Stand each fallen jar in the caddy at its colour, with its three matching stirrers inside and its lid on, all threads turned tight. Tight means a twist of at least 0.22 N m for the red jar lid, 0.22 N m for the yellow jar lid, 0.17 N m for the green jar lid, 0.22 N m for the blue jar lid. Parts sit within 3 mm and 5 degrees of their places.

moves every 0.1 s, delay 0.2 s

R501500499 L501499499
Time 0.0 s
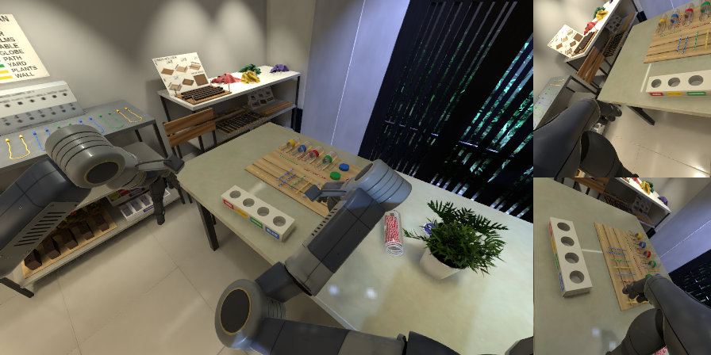C540 R541611341500600500492500600096t515488623i521606624m504606625r487607622l472604602e494598276 L439593336500600500509500400096t515512623i521394624m504394625r487393622l472396602e384580270 E496540

hold
Ri501500500r500489501l500498501
Ri502500500m501500500r500458494l502476507
Rm502500500r502436467l506446496
Rm502500500r503448447l507438468
Ri501500500r502476454l504461454
Rr501496475l502487462
Rr500500493l500501484
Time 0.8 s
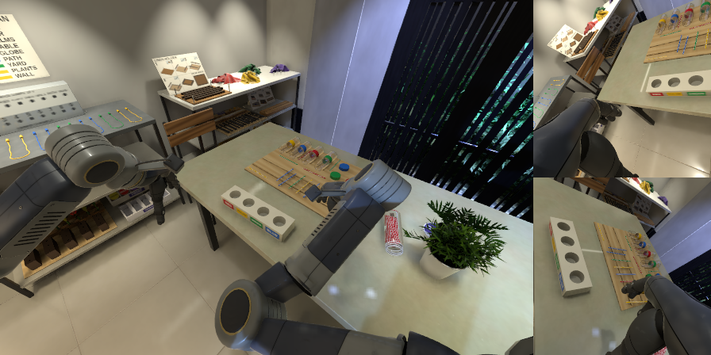C540 R541611341500600500492500600096t515488623i523606624m506606625r490540581l478542588e494598276 L439593336500600500509500400096t515512623i521394624m504394625r487393622l472396602e384580270 E496540

Rl501500495
R501499499r500500498
R502497501501500500500l501500498
R502493505503500500500e503502504
R503489508505499499500l500500499e506504506
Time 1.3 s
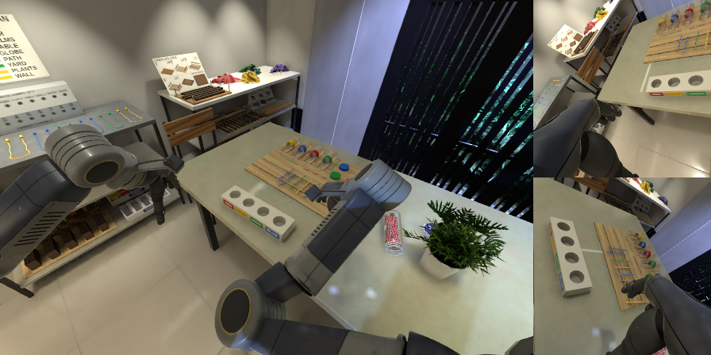C540 R541610341500600500492500600096t515488623i524605624m506606625r490540567l479539561e494598276 L439593336500600500509500400096t515512623i521394624m504394625r487393622l472396602e384580270 E496540

R504486511507499498500e507505506
R503482514509499498500e509506507
R503478516510498498500e512507510
R502474517512497498500e514508511
R501472518513496497500e516510511
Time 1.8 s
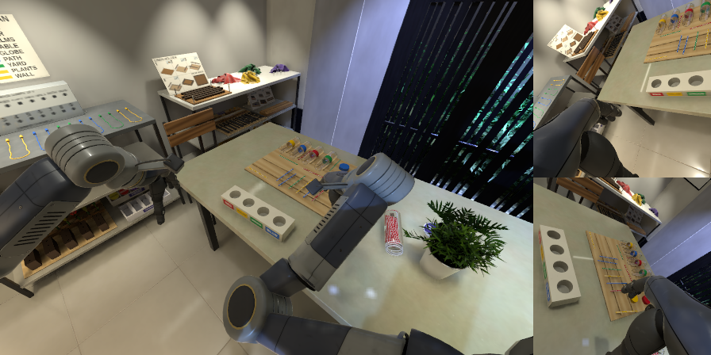C540 R542603348503599512490488599096t515488623i524605624m506606625r490540566l479539560e499601281 L439593336500600500509500400096t515512623i521394624m504394625r487393622l472396602e384580270 E496540

R499470518514495496500e518511512
R496468518514494496500e520511513
R492468517514493495500e524511513
R488470515513492495500e525513511
R484473512512490494500e527513510
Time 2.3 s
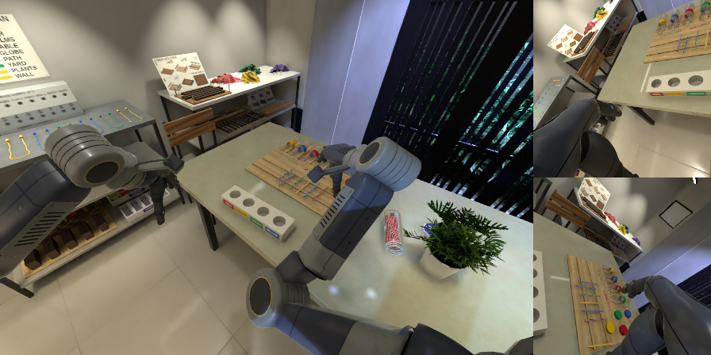C540 R540586359507593537479465591096t515488623i524605624m506606625r490540566l479539560e509606288 L439593336500600500509500400096t515512623i521394624m504394625r487393622l472396602e384580270 E496540

R480477510511488494500e529513510
R476483508510487494500e532514509
R474490507507485495500e535512509
R480495507502485498500e539506513
R492498506498486502500e542500516
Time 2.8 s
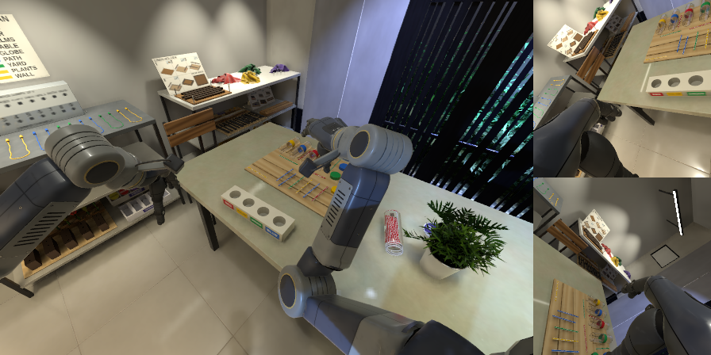C540 R529573366507582557456452576096t515488623i524605624m506606625r490540566l479539560e526613294 L439593336500600500509500400096t515512623i521394624m504394625r487393622l472396602e384580270 E496540

R506499505494488505500e543495517
R515499503492489505500e544491516
R519499499492490503500e547490513
R518498494495488499500e549490509
R514499490498485492500e550490504
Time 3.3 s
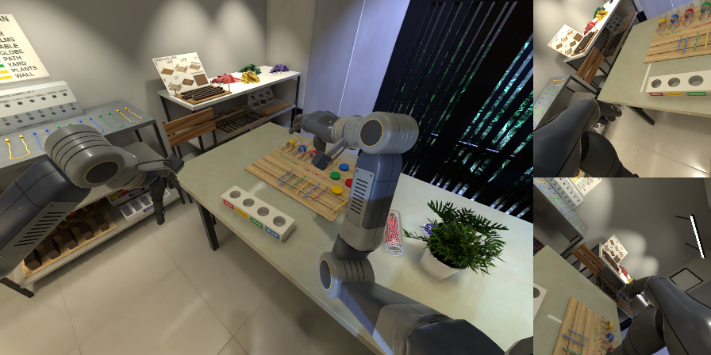C540 R527573369492587549440456567096t515488623i524605624m506606625r490540566l479539560e550610302 L439594336500600500509500400096t515512623i521394624m504394625r487393622l472396602e384580270 E496540

R510502486501482487500e550489499
R508509483502481484500e550490494
R509516481500480483500e549490490
R511521479497481484500e547489487
R514525477495482486500e544489483
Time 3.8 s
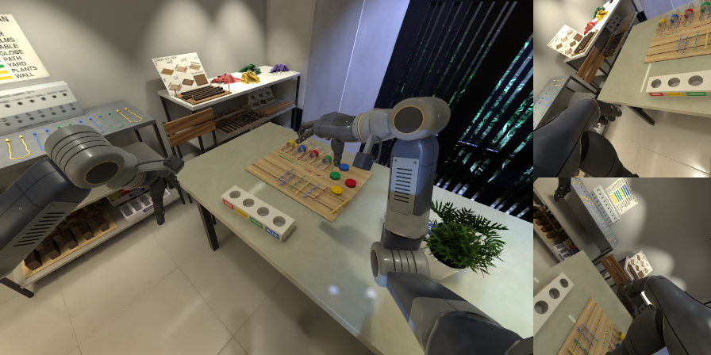C540 R533575364495589546418470549096t515488623i524605624m506606625r490540566l479539560e572606302 L439593336500600500509500400096t515512623i521394624m504394625r487393622l472396602e384580270 E496540

R516528476493483488500e541489480
R517529474491484491500e537489478
R518529473489486493500e535489476
R519528472488488495500e531489476
R519526472488489497500e527490476
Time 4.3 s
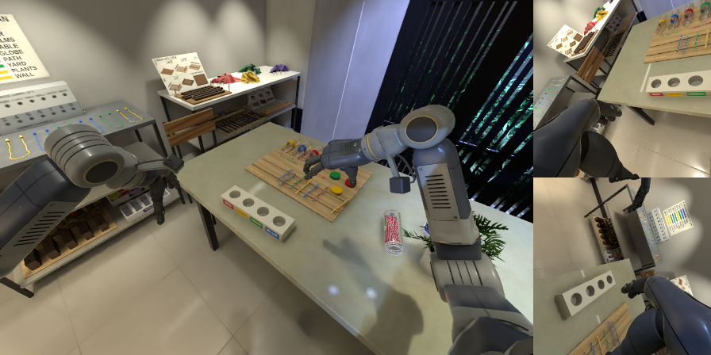C540 R542592350505594534401499517096t515488623i524605624m506606625r490540566l479539560e599599290 L438593336500600500509500400096t515512623i521394624m504394625r487393622l472396602e383580270 E496540

R518523473489491498500e523491476
R516521473489492500500e520491477
R514518474489494501500e517492479
R513514477490495502500e513493482
R511512480492496502500e511494483
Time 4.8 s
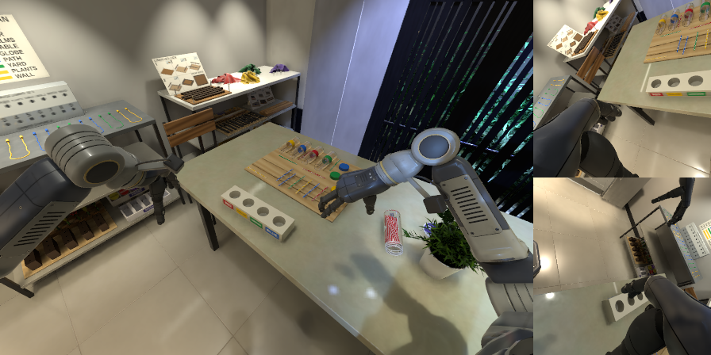C540 R552605334504599515400505498096t515488623i524605624m506606625r490540566l479539560e612594276 L438593336500600500509500400096t515512623i521394624m504394625r487393622l472396602e383580270 E496540

R509510483493497502500e509495486
R506507486494498502500e506496490
R504504490496499501500e504497493
R503502493e503498495
R501500496499500500500
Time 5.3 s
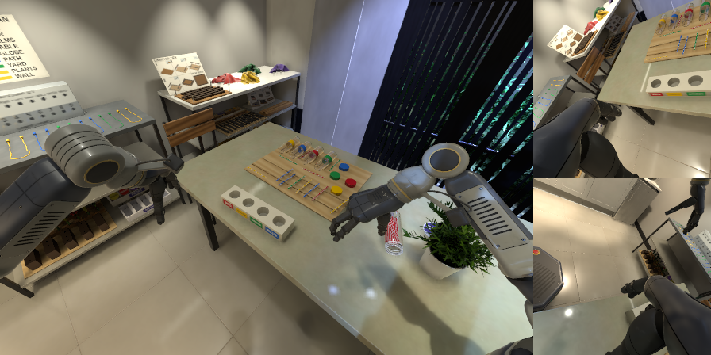C540 R557611325500600501400500492096t515488623i524605624m506606625r490540566l479539560e617592269 L438593336500600500509500400096t515512623i521394624m504394625r487393622l472396602e383580270 E496540

hold
hold
hold
hold
hold
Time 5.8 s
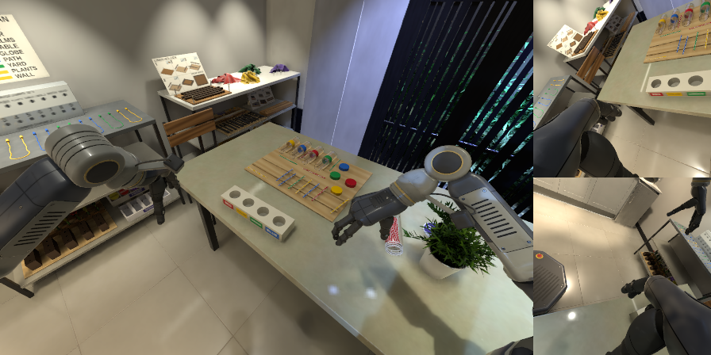C540 R558611323500600500400500492096t515488623i524605624m506606625r490540566l479539560e617592269 L438593336500600500509500400096t515512623i521394624m504394625r487393622l472396602e383580270 E496540

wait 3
B504502497
R500499498 B509505493
R499500500 B515509488
B520512484
B525515480
B530518477
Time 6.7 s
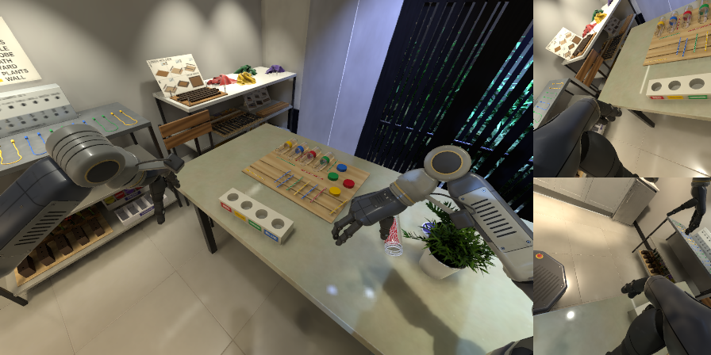C540 R558612324500600500400500492096t515488623i524605624m506606625r490540566l479539560e617592270 L438593336500600500509500400096t515512623i521394624m504394625r487393622l472396602e383580271 E496540

B535521473
B540523469
B544525466
B548527463
B551529460
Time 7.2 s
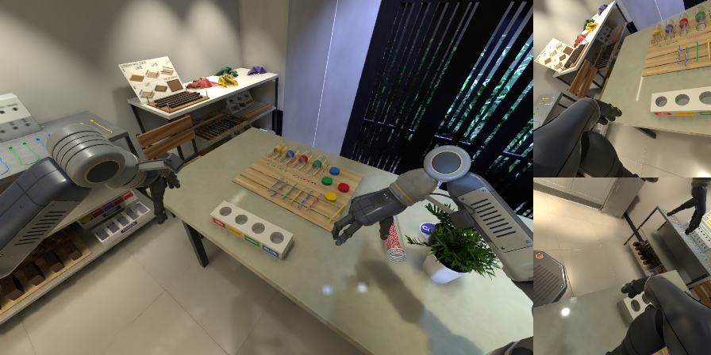C540 R558612324500600500400500492096t515488623i524605624m506606625r490540566l479539560e617592269 L438593336500600500509500400096t515512623i521394624m504394625r487393622l472396602e383580271 E496540

B554530458
B556531456
B559533454
B560534453
B561534452
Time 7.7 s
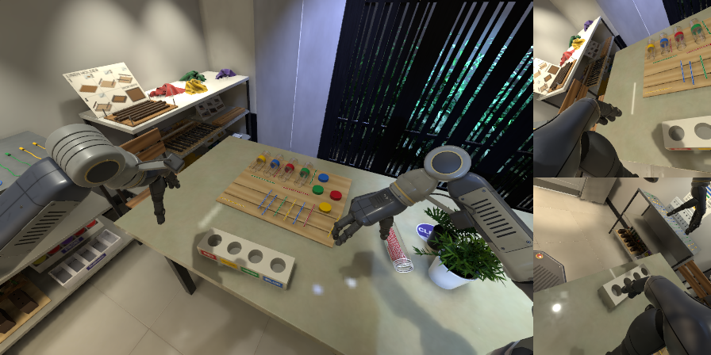C540 R558611324500600500400500492096t515488623i524605624m506606625r490540566l479539560e617592269 L438593336500600500509500400096t515512623i521394624m504394625r487393622l472396602e383580271 E496540

B562534452
B562534452
B561534453
B560533454
B558533455
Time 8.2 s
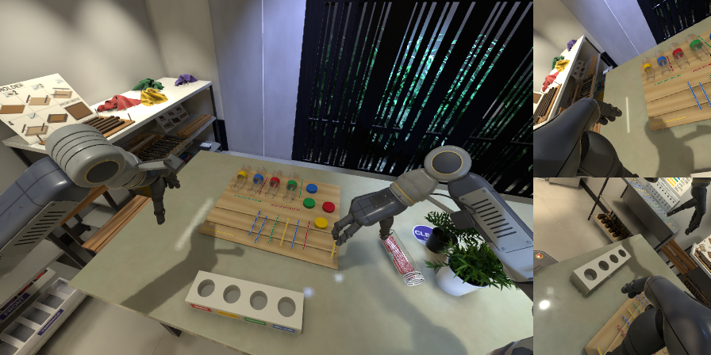C540 R558611323500600500400500492096t515488623i524605624m506606625r490540566l479539560e619592268 L439593336500600500509500400096t515512623i521394624m504394625r487393622l472396602e385580265 E496540

B556532456
B554530458
B551528460
B547527463
B543525466
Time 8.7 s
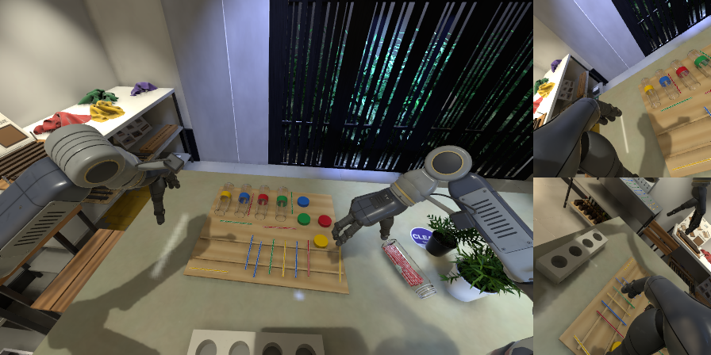C540 R558611323500600500400500492096t515488623i524605624m506606625r490540566l479539560e618592268 L439593336500600500509500400096t515512623i521394624m504394625r487393622l472396602e384580270 E496540

B539522470
B534520473
B529517477
B525514481
B519511485
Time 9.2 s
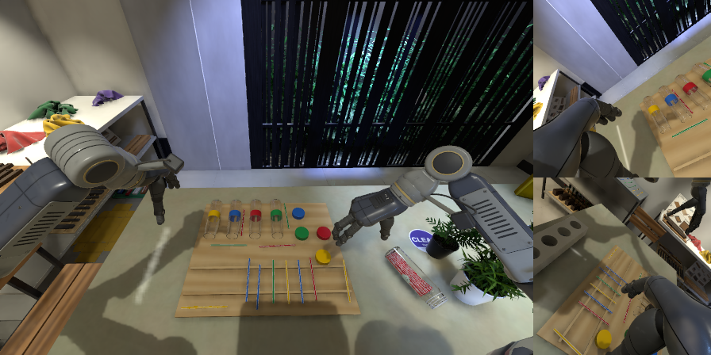C540 R558611323500600500400500492096t515488623i524605624m506606625r490540566l479539560e618592268 L439593335500600500509500400096t515512623i521394624m504394625r487393622l472396602e384580270 E496540

B514509489
B508505493
hold
hold
hold
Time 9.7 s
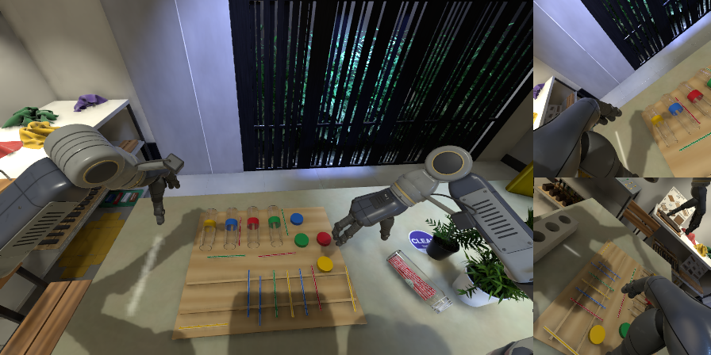C540 R558611323500600500400500492096t515488623i524605624m506606625r490540566l479539560e618592268 L439593335500600500509500400096t515512623i521394624m504394625r487393622l472396602e384580269 E496540

hold
hold
hold
hold
hold
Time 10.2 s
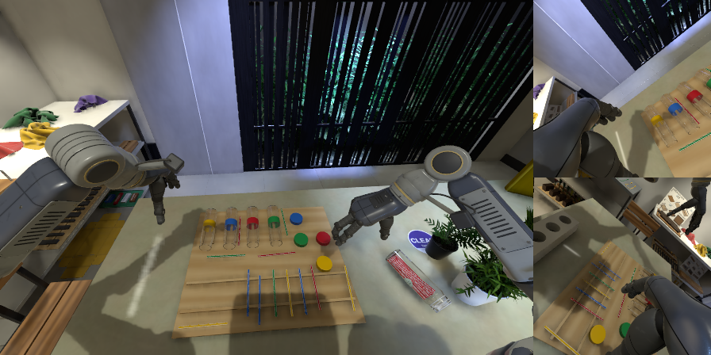C540 R558612323500600500400500492096t515488623i524605624m506606625r490540566l479539560e617592269 L438593336500600500509500400096t515512623i521394624m504394625r487393622l472396602e383580270 E496540

E501503
E504520
E510545
E514564
E515565
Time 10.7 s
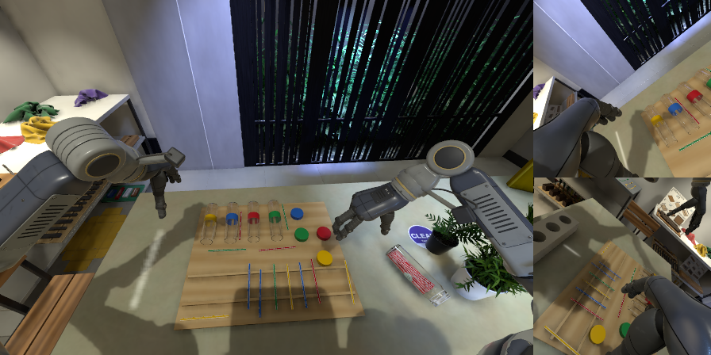C542 R559610323500600500400500493096t515488623i524605624m506606625r490540566l479539560e618591268 L439592337500600500508500400096t515512623i521394624m504394625r487393622l472396602e384579272 E497542

E510545
hold
hold
hold
hold
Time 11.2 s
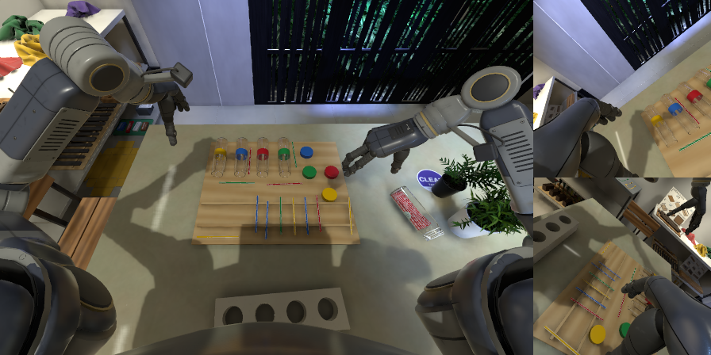C557 R564605323500600500400500499096t515488623i524605624m506606625r490540566l479539560e620585264 L446587343500600500502500400096t515512623i521394624m504394625r487393622l472396602e387573282 E500557

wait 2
Rt500504501i500493501m500496500 L507511506500511500500t500496501i500504501m500504500r500504500l500503502
Rt500512501i500485501m500488500 L514523513500523500500t500489501i500512501m500512500r500512500l500509505
Rt500511501i500486501m500488500 L517529516500529500500i500512501m500512500r500512500
Rt500513500i500489500m500488500 L518530517501531499500t500488500i500511500m500512500r500512500l501509504e507520499
Rt500512500i500489500m500488500 L519531517501532499500t500494501i500501500m500501500r500506500e509517502
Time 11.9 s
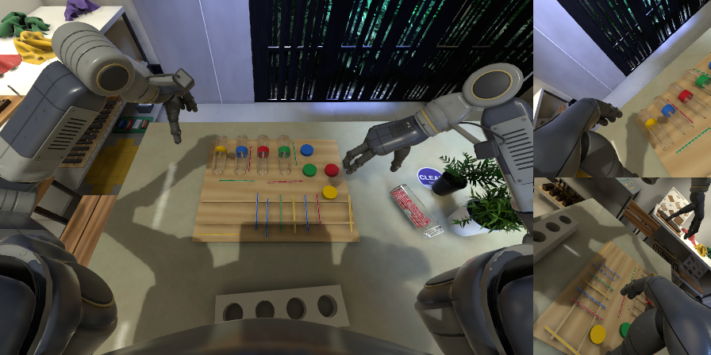C558 R564605323500600500400500499086t515495624i524594626m506599625r490540566l479539560e620585264 L450593348499600499479499402088t515505624i521403626m504401625r488401622l472401605e388580281 E500557

Rt500513500i500489500m500488500 L520531517501532500500t500481501i500509501m500505500r500504500l500504501e513515508
Rt500513500i500489500m500488500 L520531517501532499500t500495500i500502500m500501500e516513512
Rt500512500i500488500m500488500 L520531517501532499500t501484499i500509500m500506500
Rt500510500i500488500m500488500 L519531517501532499500t500507499i500498499m500501500
Rt500509500i500489500m500488500 L519531517501532500500m500501500l501502501
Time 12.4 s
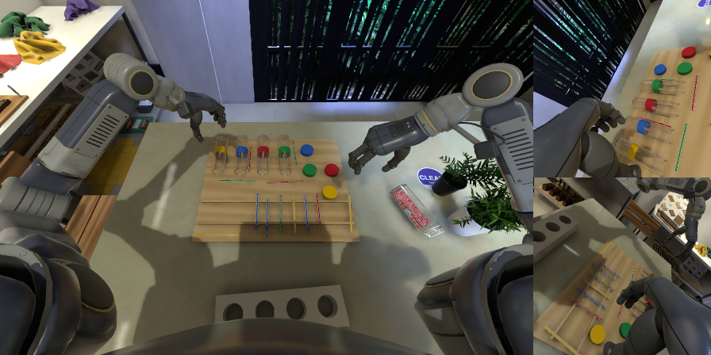C558 R564605323500600500400500499054t515512624i524579626m506582625r490540566l479539560e620585264 L459609357500600499431499427062t515488625i521413626m504409625r488410622l472409608e393586284 E500557

Rt500509500i500494500m500493500 L519531518501532500500
Rt500508500i500496500m500495500 L519533517501531499500t500505500
Rt500503500m500496500 L516540514501526499500t500502500l500499500
Rt500501499i500498499m500498499 L511547510501519500500e532503517
Rt501509497i499495498m500494498r500501498l500500498 L505546504501511500500e522506508
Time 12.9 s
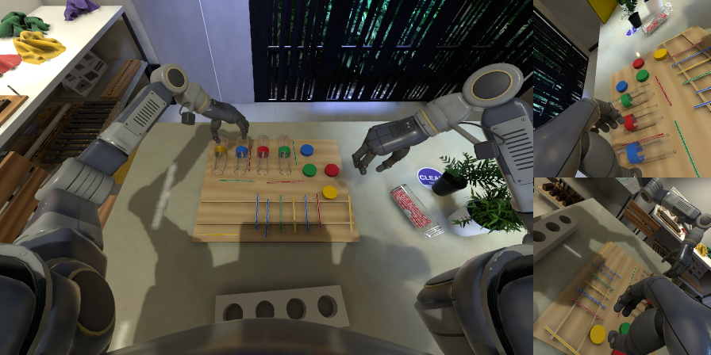C558 R564605323500600500400500499025t515526624i524566626m506568625r490540566l479539560e620585264 L470627367500600499402500480069t515495624i521411625m504411625r488410622l473411609e409588298 E500557

Rt500501500i500501500m500499500r500501500l501500500 L501537500l500499500
Ri500502501m500500501 L499520499
Rr500500501l500500501 L498506499
hold
hold
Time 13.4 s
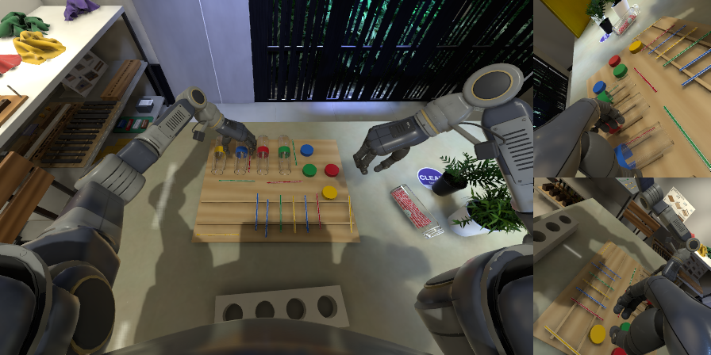C558 R564605323500600500400500499020t515529624i523565626m506564625r490541566l479539559e620585264 L473648370500600500400500499070t515496624i521411625m504411625r488410622l473409609e419592301 E500557

hold
hold
L499498498
hold
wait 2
L500509499t500495500i500506500m500505500r500505500l500505500
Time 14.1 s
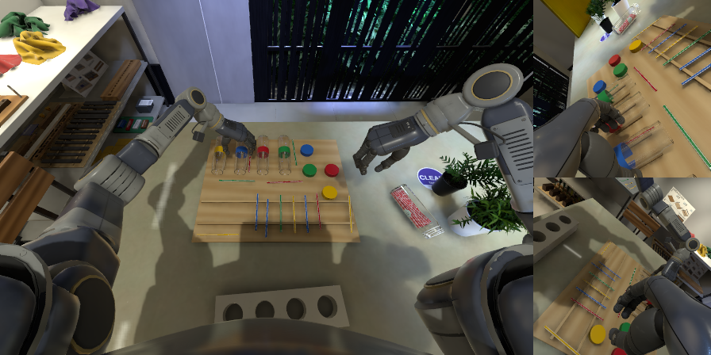C558 R564605323500600500400500499021t515529624i523565626m506564625r490540566l478539560e620585264 L473648370500600500400500498070t515496624i521411625m504411625r488410622l473409609e419592301 E500557

L500519500500500501500l500505500
L500523499i500506500m500505500r500505500l500503500
L500521499t500496500i500505500m500505500r500505500l499499499
L499514499t500496500i500505500m500505500r500505500l499497498
L499508499t500496500i500505500m500505500r500505500l499495498
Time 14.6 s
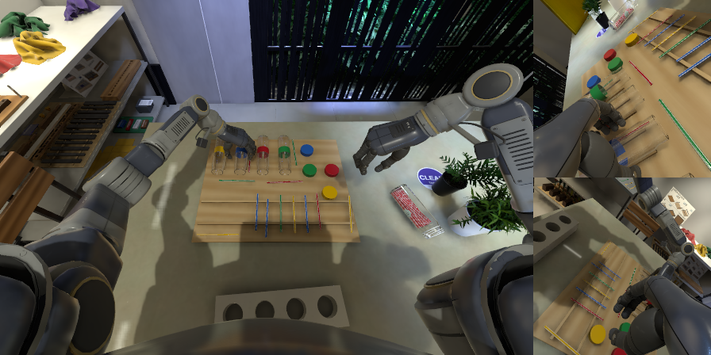C558 R564605323500600500400500499021t515529624i523565626m506564625r490540566l478539560e619585264 L473657370499600500400499498058t515491624i521418625m504417625r488416622l474417611e422595301 E500557

Lt500496500i500505500m500505500r500505500l499492498
Lt500496500i500505500m500505500r500505500
Lt500496500i500505500m500505500r500505500
Lt500496500i500499500m500505500r500505500
Lt499500500m500500499r500505500
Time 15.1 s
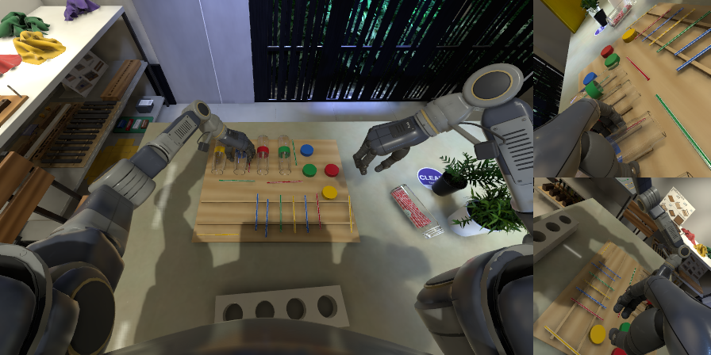C558 R564605323500600500400500499021t515529624i523565626m506564625r490540566l478539560e619585264 L473659370500600500400500498046t515485625i521424625m504424626r488423622l473410609e423596301 E500557

Lt501486498i500507499m500503499r500502500
Lt502472493i500516497m500507498r500504499l500501500
Lt503461488i499521495m500511497r500506499l500502501
L499496498t503464488m500511497
L500475498500499500500t503464488i499522495m500513497l500502501
L499453499499498499500l500501500e485485503
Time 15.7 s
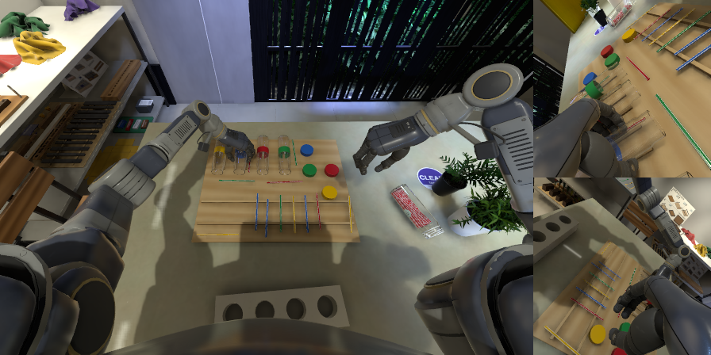C558 R564605323500600500400500499021t515529624i523565626m506564625r490540566l478539560e619585264 L473659370499600500400499499041t516481624i521425625m504425625r487425622l472411609e423595301 E500557

L495448498493492495500t501464488r501506499e486483504
L492455495486486491500i500522494l500499500e489488501
L490467494482482489500
L489478494480480488500
L489483494480479487500
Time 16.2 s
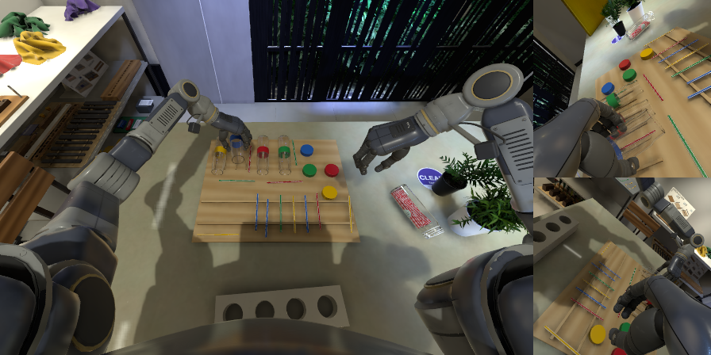C558 R564605323500600500400500499021t515529624i523565626m506564625r490540566l478539560e619585264 L471637368510599487402507483040t517481624i520426625m503426625r487426622l473414610e415590301 E500557

L489484494480479488500
L489484493480480488500
L489483492481480488500t499464488
L489484492481480488500e485511481
R496501499 L488487492480480488500
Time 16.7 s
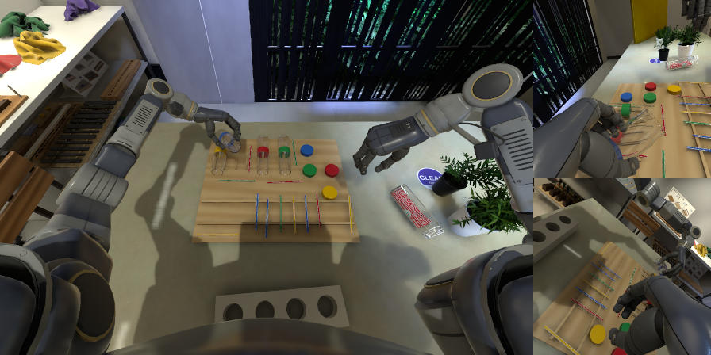C558 R564605323500600500400500499021t515529624i523565626m506564625r490540566l478539560e620585264 L467627364542582462420514442040t517481624i520426625m503426625r487426622l472412610e409595293 E500557

R477510499 L488494491480479488500
R456520499 L489500491480479488500
R444526498e486515519 L489506491480480487500
R439528498e484514521 L489510491481480487500
R438529498501501500500e480514525 L490512490481480488500
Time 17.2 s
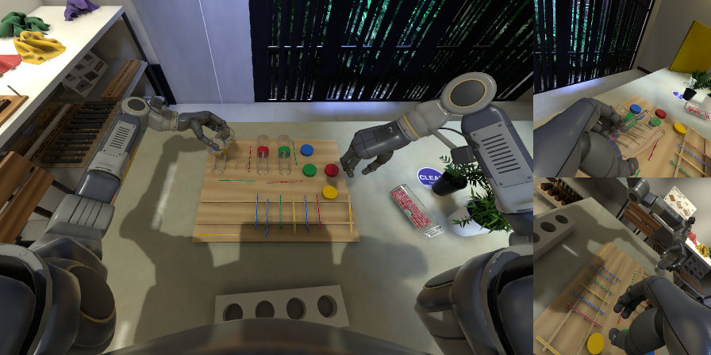C558 R554610323500600500400500499021t515528624i523565626m506564625r490540566l478539560e617589267 L463622360572557459449503414040t516481624i520426625m503426625r487426622l472412610e404603283 E500557

R438529498e477515527 L490512489480480488500
R438529498e474514528 L490512489480480488500
R438529498e469513529 L491511489481480488500
R438529498501501501500e466513528 L492510489482481489500
R440531498e463513526 L493510490483483490500
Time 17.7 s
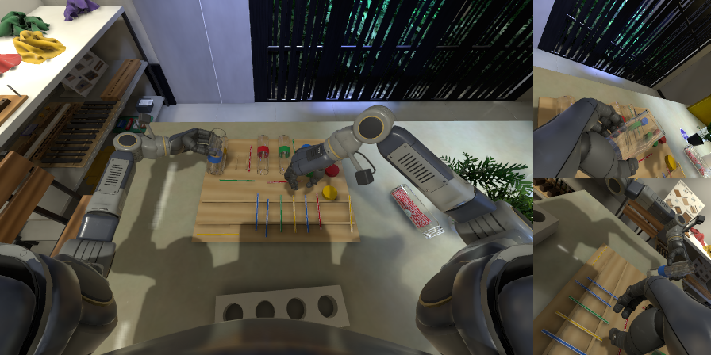C558 R517627321501600500400501499021t515528624i523565626m506564625r490540566l478539560e602597284 L458628356596520481486474404040t516481624i520426625m503426625r487426622l472412610e408618260 E500557

R451538499e467515516 L495507491486486492500
R465544500e473517505 L497505493489489494500
R482543499e484517496 L499502496494494496500
R495536499e493514491 L500500498t499464488r501507498
R501521500
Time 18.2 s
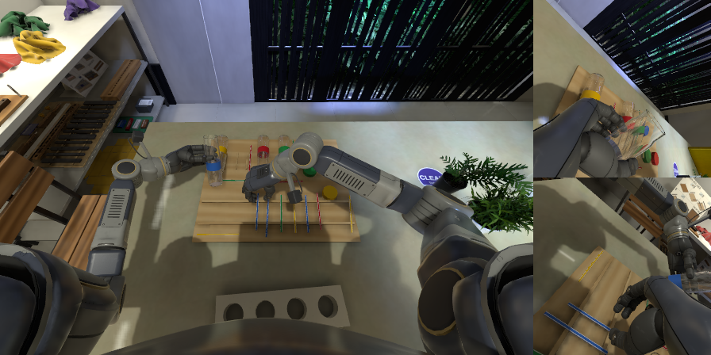C558 R491648320501600500400501500021t515528624i523565626m506564625r490540566l478539560e587605291 L455631352600502506506450413040t516481624i520426625m503426625r487426622l472412610e415625248 E500557

hold
hold
Lr500506499
hold
hold
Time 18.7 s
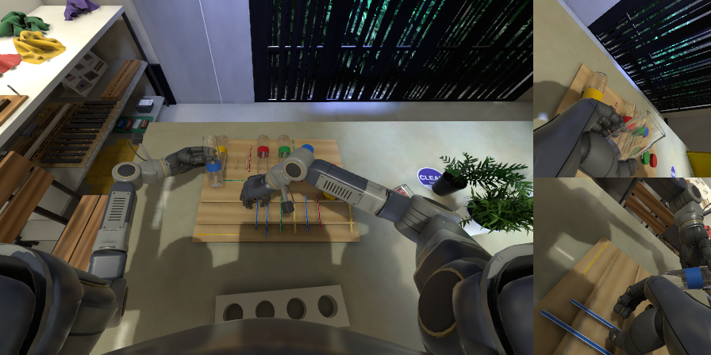C558 R491656321500600500400500500021t515528624i523565626m506564625r490540566l478539560e586607289 L455632352600502506506450414040t514481624i520426625m503426625r488425622l472412610e415625248 E500557

L501500499
R501500500 L502500499
hold
hold
hold
R501508498t500505500i500494500m500495500
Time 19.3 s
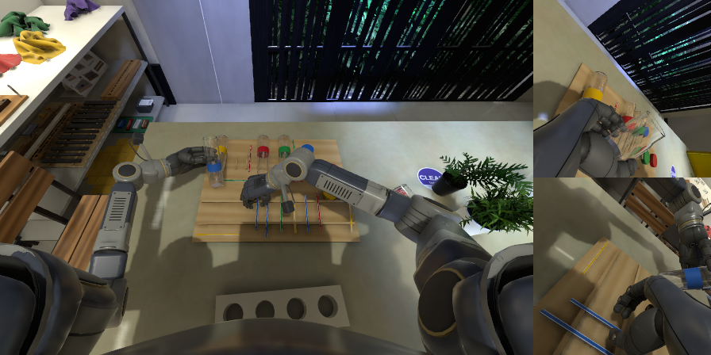C558 R491656321500600500400500500021t515528624i523565626m506564625r490540566l478539560e586607289 L455632352600502506506450414040t514481624i520426625m503426625r487425622l472412610e415625248 E500557

R501517498
R500516498t500505500i500493500m500495500
R500510499t500504500i500493500m500494500 Lt502464488m501512496
R501505499t500504500i500493500m500495500
R501501499500500500500t500504500i500493499m500494499
